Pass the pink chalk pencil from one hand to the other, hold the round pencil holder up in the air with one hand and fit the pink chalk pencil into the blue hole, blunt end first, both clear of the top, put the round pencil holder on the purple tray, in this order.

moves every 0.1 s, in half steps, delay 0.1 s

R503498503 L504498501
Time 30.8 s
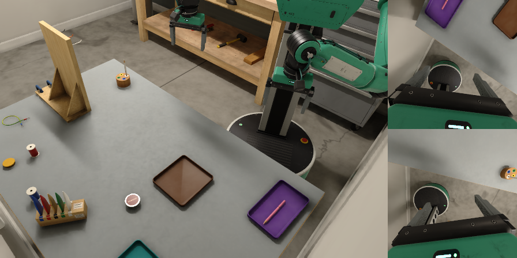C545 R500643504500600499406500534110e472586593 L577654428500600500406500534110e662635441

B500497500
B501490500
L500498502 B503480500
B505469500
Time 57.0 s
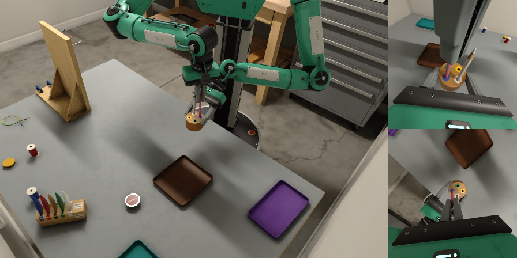C545 R511658439501600500404501474006e441618501 L505679438447555435423500563064e625665488

R500516502500502502500
R500510502
R500508502 L501496502
hold
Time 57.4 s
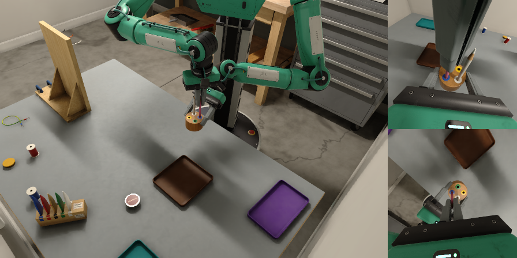C545 R511661439500600500403500474006e441619501 L505680438447555435423500563064e625665488

hold
hold
R499500504500500500511
hold
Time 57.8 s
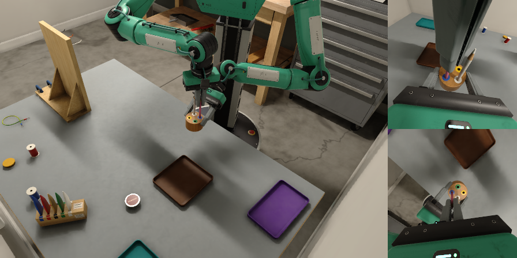C545 R511661439500600500403500474009e441619501 L505680438447555435423500563064e625665488

hold
hold
hold
hold
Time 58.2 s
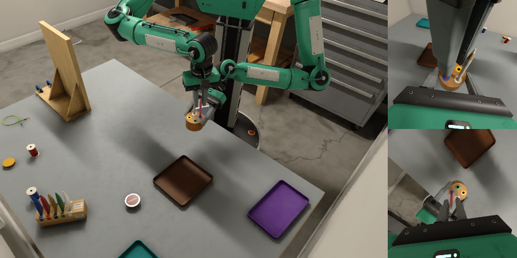C545 R511661440500600500403500474017e441619501 L505679438447555435423500563064e625665488

R500486502
R500472502
R500450502
R497434503e495462486
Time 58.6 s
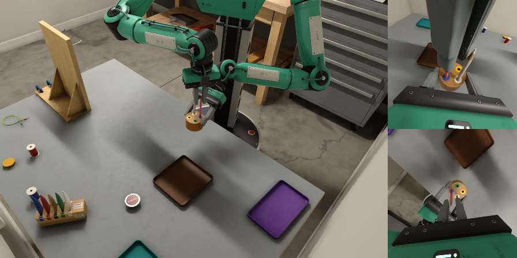C545 R511658440500600500403500475017e441618501 L505679438447555435423500563064e625665488

R490426516e478440490
R482428533e463440501 L502498500
R475442541e454440509 L513500491
R475460543e457454514 L526502478
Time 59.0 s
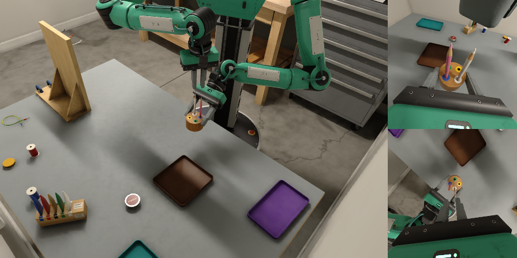C545 R507642445500600499403500474017e433605500 L506680438447555435423500563064e626664487

R482476531e472474512 L544504455
R492488517 L560508439
R499496506 L571508429e561462480
L575510428e561458480
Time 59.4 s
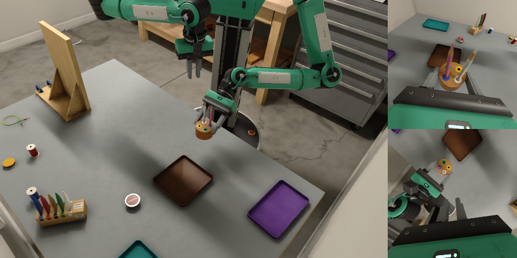C545 R505639449500600499403500474017e429601502 L518682425447555435423500563064e637658484

L576510426e556458481
L573508427498498500500e549458483
L573508427
L573510427
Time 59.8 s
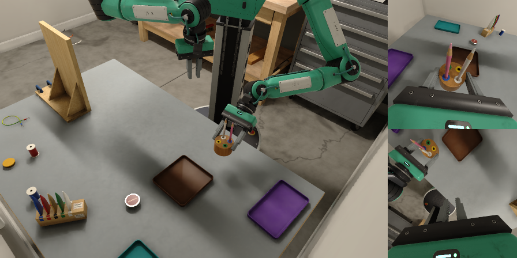C545 R505639449500600500403500474017e429601502 L533684409448555435422500563064e648649481

L573510427
L574508425
L574508425
L573508427
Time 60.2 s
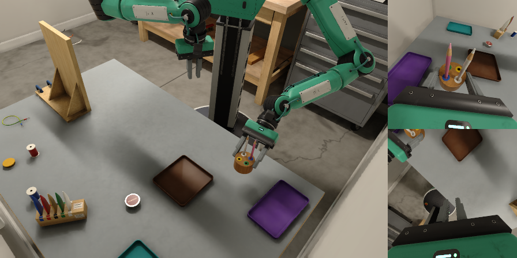C545 R505639449500600500403500474017e429601502 L549687393448555435422500563064e656641478

L573510429
L573510429
L571510431e509448465
L563512437500500500500e501448463
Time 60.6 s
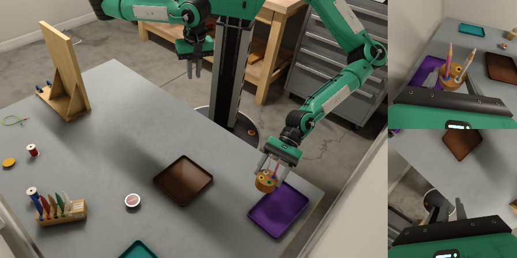C545 R505639449500600500403500474017e429601502 L565690377447554435422500563064e660631473

L551518451e493464469
L535522467
L518520486
L505514497
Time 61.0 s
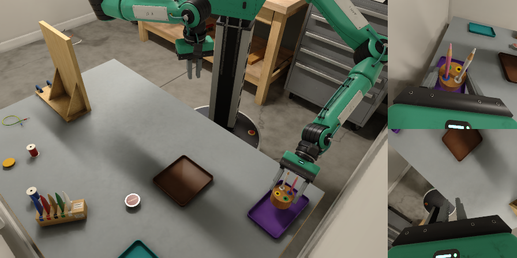C545 R505639449500600500403500474017e429601502 L573695369447554435422500563064e659626469

hold
hold
hold
hold
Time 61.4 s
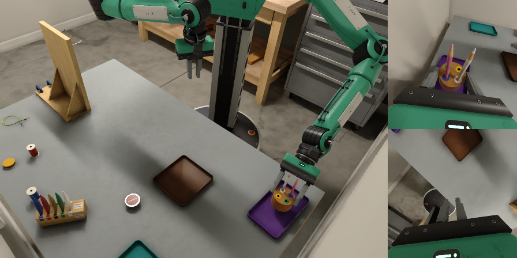C545 R505639449500600500403500474017e429601502 L573696369448555435422500563064e658627469

hold
L497496505
hold
L497496503
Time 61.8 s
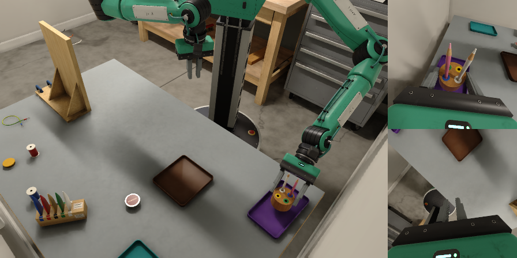C545 R505639449500600500403500474017e429601502 L573696369448555435422500563064e658627469

hold
hold
L499504504
L499512504
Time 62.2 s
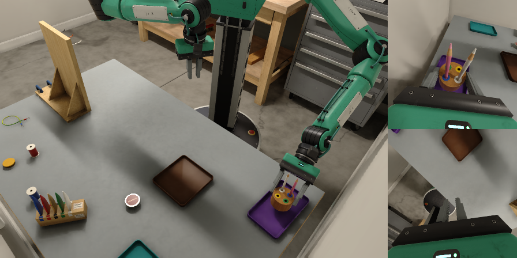C545 R505639449500600500403500474017e429601502 L573697369448555435422500563064e658627469

L499522504
L499526504
L499524504
L499518504
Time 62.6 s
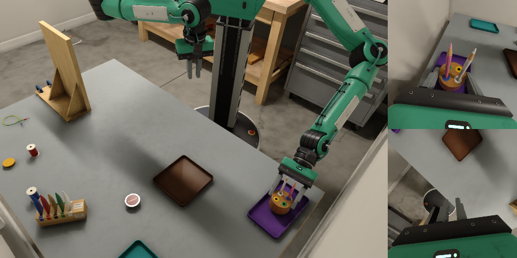C545 R505639449500600500403500474017e429601502 L573702369448554435422500563064e656630469

L499512504
L499506504
hold
hold
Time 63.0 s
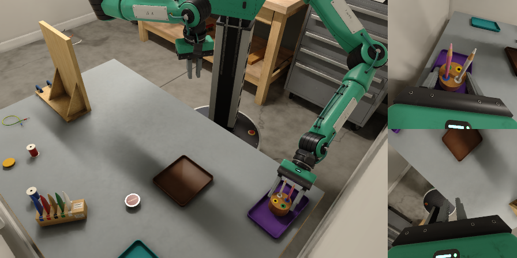C545 R505639449500600500403500474017e429601502 L573704369447554434422500563064e655631469

L500502502500500500522
hold
hold
hold
hold
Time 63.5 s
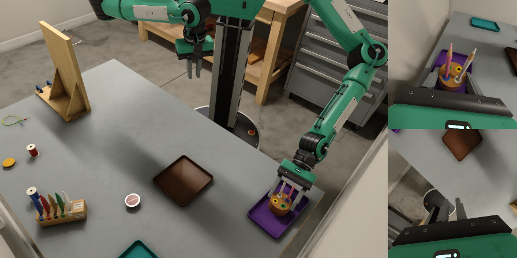C545 R505639449500600500403500474017e429601502 L573704369447554435422500563064e655630469

hold
hold
hold
L501494506
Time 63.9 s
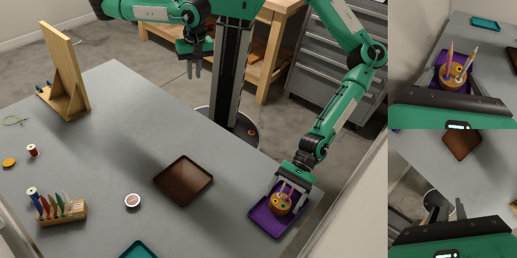C545 R505639449500600500403500474017e429601502 L573704369447554435422500563086e655631469

L507486514
L517476525
L529458542
L541442558
